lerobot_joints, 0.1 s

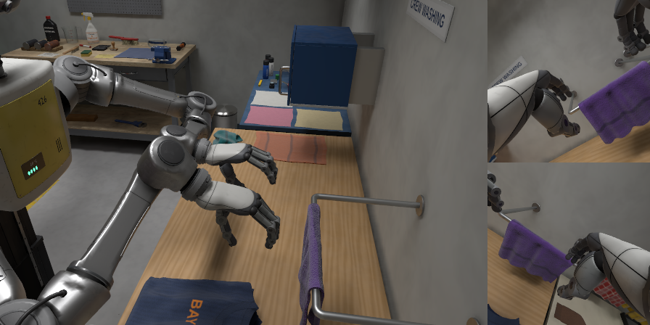R joints 53 45 -49 125 23 -93 71, 660 -142 1235, 27 0 -96, 96 0 27, 61, tips 12 12 134, 25 90 136, 7 89 135, -12 90 131. L joints 58 40 -73 123 -11 -93 90, 652 57 1226, 63 0 -77, -77 0 -63, 61, tips 12 -12 134, 25 -89 135, 7 -90 135, -11 -90 132. Torso joints 906. Base. Camera 730 -718 1749, -13 85 -51, 99 15 1
{"right_j1.pos": 53.3, "right_j2.pos": 45.4, "right_j3.pos": -49.2, "right_j4.pos": 125.4, "right_j5.pos": 23.2, "right_j6.pos": -93.5, "right_j7.pos": 71.1, "right_grip.pos": 59, "right_thumb_x.pos": 12.2, "right_thumb_y.pos": 12.0, "right_thumb_z.pos": 134.3, "right_index_x.pos": 24.6, "right_index_y.pos": 89.5, "right_index_z.pos": 135.6, "right_middle_x.pos": 6.7, "right_middle_y.pos": 89.3, "right_middle_z.pos": 135.4, "right_ring_x.pos": -11.6, "right_ring_y.pos": 89.8, "right_ring_z.pos": 131.3, "left_j1.pos": 58.1, "left_j2.pos": 39.7, "left_j3.pos": -73.3, "left_j4.pos": 123.2, "left_j5.pos": -11.0, "left_j6.pos": -92.7, "left_j7.pos": 89.6, "left_grip.pos": 59, "left_thumb_x.pos": 12.3, "left_thumb_y.pos": -12.2, "left_thumb_z.pos": 134.2, "left_index_x.pos": 25.0, "left_index_y.pos": -89.3, "left_index_z.pos": 135.4, "left_middle_x.pos": 6.7, "left_middle_y.pos": -89.7, "left_middle_z.pos": 135.2, "left_ring_x.pos": -11.4, "left_ring_y.pos": -90.0, "left_ring_z.pos": 131.6, "t1.pos": 906.0, "forward.pos": 0.0, "left.pos": 0.0, "turn_left.pos": 0.0}

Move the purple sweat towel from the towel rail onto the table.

{"right_j1.pos": 58.6, "right_j2.pos": 44.1, "right_j3.pos": -46.7, "right_j4.pos": 113.9, "right_j5.pos": 36.0, "right_j6.pos": -91.8, "right_j7.pos": 65.3, "right_grip.pos": 59, "right_thumb_x.pos": 12.6, "right_thumb_y.pos": 11.7, "right_thumb_z.pos": 134.4, "right_index_x.pos": 24.5, "right_index_y.pos": 88.8, "right_index_z.pos": 135.5, "right_middle_x.pos": 6.7, "right_middle_y.pos": 89.4, "right_middle_z.pos": 135.4, "right_ring_x.pos": -11.5, "right_ring_y.pos": 89.6, "right_ring_z.pos": 131.2, "left_j1.pos": 60.7, "left_j2.pos": 38.5, "left_j3.pos": -71.2, "left_j4.pos": 117.6, "left_j5.pos": -4.5, "left_j6.pos": -89.3, "left_j7.pos": 88.8, "left_grip.pos": 59, "left_thumb_x.pos": 12.1, "left_thumb_y.pos": -12.5, "left_thumb_z.pos": 133.4, "left_index_x.pos": 24.9, "left_index_y.pos": -89.1, "left_index_z.pos": 135.4, "left_middle_x.pos": 6.7, "left_middle_y.pos": -89.9, "left_middle_z.pos": 135.3, "left_ring_x.pos": -11.4, "left_ring_y.pos": -89.7, "left_ring_z.pos": 131.6, "t1.pos": 905.1, "forward.pos": 0.0, "left.pos": -0.1, "turn_left.pos": 0.0}
